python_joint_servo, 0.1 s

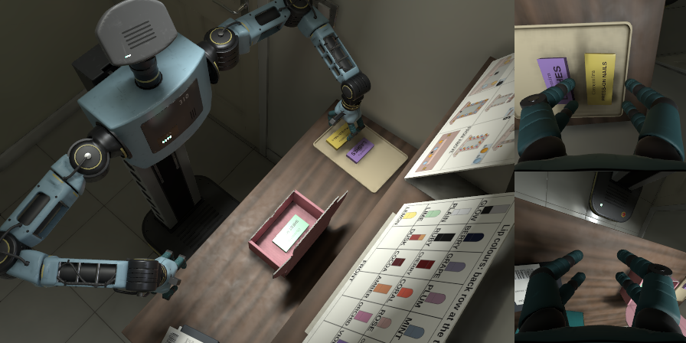R joints 65 87 -71 127 100 -81 -72, 345 -284 1015, -9 25 -96, -31 91 26, 45, tips 19 -31 131, 19 31 131, -19 31 131, -19 -31 131. L joints 88 86 -111 99 86 -68 8, 395 469 913, 0 0 -100, -99 11 0, 67, tips 19 41 131, 19 -42 131, -19 -41 131, -19 41 131. Torso joints 773. Base. Camera 713 -340 2151, -31 34 -89, 76 65 -1
right.servo_j([1.126, 1.526, -1.235, 2.209, 1.743, -1.406, -1.250])
right.gripper.move(0.045)
right.move_thumb(0.019, -0.031, 0.131)
right.move_index(0.019, 0.031, 0.131)
right.move_middle(-0.019, 0.031, 0.131)
right.move_ring(-0.019, -0.031, 0.131)
left.servo_j([1.538, 1.507, -1.929, 1.734, 1.498, -1.184, 0.131])
left.gripper.move(0.067)
left.move_thumb(0.019, 0.041, 0.131)
left.move_index(0.019, -0.042, 0.131)
left.move_middle(-0.019, -0.041, 0.131)
left.move_ring(-0.019, 0.041, 0.131)
torso.move(0.773)
base.move(0.000, 0.000, 0.000)

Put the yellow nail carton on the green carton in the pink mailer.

right.servo_j([1.126, 1.525, -1.235, 2.208, 1.743, -1.407, -1.250])
right.gripper.move(0.046)
left.servo_j([1.503, 1.476, -1.949, 1.697, 1.500, -1.128, 0.127])
left.move_index(0.019, -0.041, 0.131)
